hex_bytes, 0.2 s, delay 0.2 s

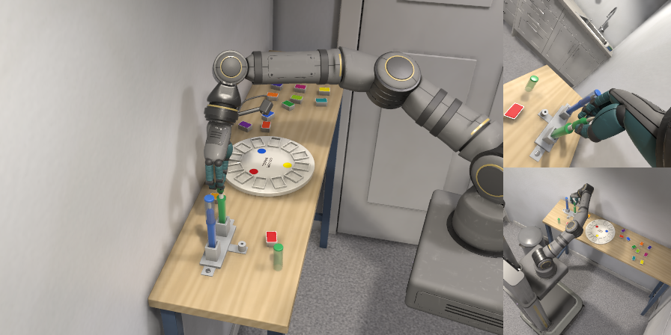R -68 692 846, 0 100 0, -32 0 -95, 8, tips 13 28 104, 20 49 105, 6 49 105. Base. Camera 837, -1 61 79, 100 1 0

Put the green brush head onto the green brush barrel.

7FD80687C8017FF82BFFF80C82E7F27FA7F18047FC7F27F9800800800
